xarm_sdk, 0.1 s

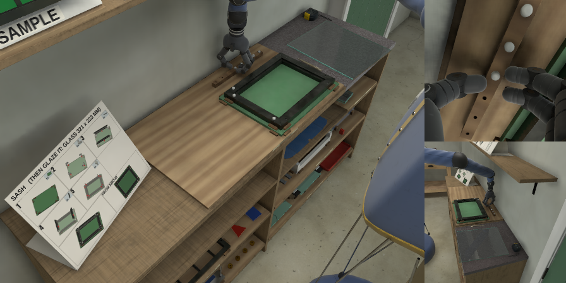R 874 -458 36, 0 0 -100, -98 -17 0, 21, tips 0 -23 159, 15 21 160, -15 21 160. Base. Camera 162 823 1124, 37 -58 -73, -84 -54 0
arm.set_servo_cartesian([873.7, -458.4, 36.1, -179.9, 0.0, -80.0])
arm.set_gripper_position(118)
arm.move_thumb(0.0, -22.5, 158.6)
arm.move_index(15.2, 21.3, 159.9)
arm.move_middle(-15.2, 21.0, 160.0)
base.move(0.0, 0.0, 0.0)

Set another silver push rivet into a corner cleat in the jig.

arm.set_servo_cartesian([873.4, -457.9, 35.1, -179.8, 0.0, -79.9])
arm.set_gripper_position(92)
arm.move_thumb(0.0, -19.5, 158.6)
arm.move_index(15.2, 17.3, 159.9)
arm.move_middle(-15.2, 17.0, 160.0)
